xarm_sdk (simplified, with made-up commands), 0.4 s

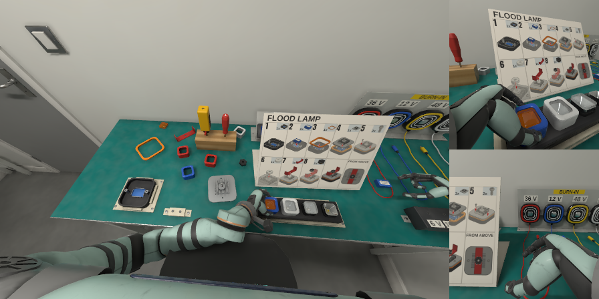R 359 -587 111, 22 66 -72, 95 -31 0, 34, tips 13 7 104, 12 70 105, 5 37 62. L 281 -139 62, -1 -72 -70, -100 0 1, 30, tips 12 -10 105, 11 -67 105, 5 -37 52. Base. Camera 114 4 597, 59 5 -80, 7 -100 -1
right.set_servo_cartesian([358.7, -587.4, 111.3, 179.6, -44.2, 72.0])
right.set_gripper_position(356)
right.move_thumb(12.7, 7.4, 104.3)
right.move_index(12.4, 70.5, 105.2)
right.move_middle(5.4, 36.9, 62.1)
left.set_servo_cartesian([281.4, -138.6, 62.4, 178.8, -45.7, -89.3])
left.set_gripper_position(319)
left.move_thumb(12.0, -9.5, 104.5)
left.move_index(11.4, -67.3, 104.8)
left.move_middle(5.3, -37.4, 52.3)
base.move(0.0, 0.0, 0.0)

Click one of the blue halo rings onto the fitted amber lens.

right.set_servo_cartesian([358.4, -587.5, 111.2, 179.7, -44.2, 71.9])
right.move_thumb(12.8, 7.5, 104.4)
right.move_index(12.4, 70.7, 105.3)
right.move_middle(5.5, 36.7, 61.5)
left.set_servo_cartesian([280.7, -141.8, 47.5, 178.5, -45.3, -89.0])
left.set_gripper_position(157)
left.move_thumb(14.9, -41.4, 96.6)
left.move_index(15.9, -37.2, 96.1)
left.move_middle(5.3, -37.4, 52.2)
base.move(0.1, 0.0, 0.0)
